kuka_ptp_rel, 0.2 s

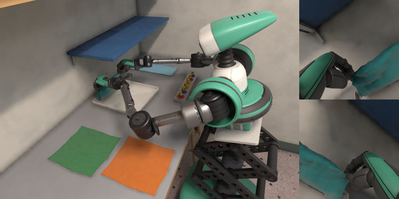R joints 80 35 -65 82 15 -41 60, 777 -130 117, 58 11 -81, 81 6 59, 0, tips 14 48 120, 21 56 125, 5 56 124, -12 52 122, -28 54 110. L joints 81 29 -67 80 10 -44 64, 775 77 118, 59 -11 -80, -80 7 -60, 0, tips 16 -56 117, 23 -57 124, 5 -55 124, -13 -52 122, -28 -54 109. Torso joints 151. Base. Camera -28 901 760, 41 -72 -56, -88 -47 -5

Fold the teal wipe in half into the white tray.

R: PTP_REL {A1 -2.18, A2 1.63, A3 0.46, A4 3.44, A5 -1.71, A6 -1.08, A7 1.59}
L: PTP_REL {A1 -1.75, A2 1.30, A3 0.18, A4 3.05, A5 -0.85, A6 -1.42, A7 0.97}
